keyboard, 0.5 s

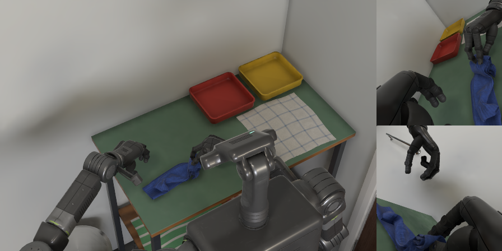R 13 1522 1156, -66 73 14, -72 -68 15, 0, tips 14 36 124, 25 48 125, 6 52 126, -10 41 57, -21 40 52. L -160 1456 1088, 12 97 23, -48 26 -84, 34, tips 15 -22 125, 24 -71 125, 7 -72 125, -10 -40 66, -22 -39 59. Base. Camera 1588, -1 76 65, 100 1 0

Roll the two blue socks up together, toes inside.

R> d37 f34 s7 j1 ring -1 1 -1 little -1 1 -1 L> x1
